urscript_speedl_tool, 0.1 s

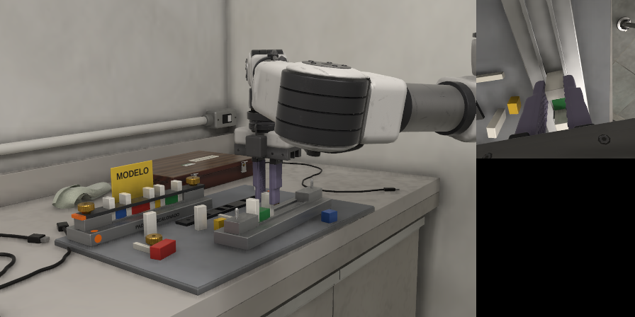R 48 241 963, 0 100 1, 81 1 -59, 19. Camera 317, 0 18 98, 100 2 0

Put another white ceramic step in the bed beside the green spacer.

speedl(in_tool([0.008, 0.003, 0.000, 0.01, 0.04, 0.01]), a=5)
rq_move(231)
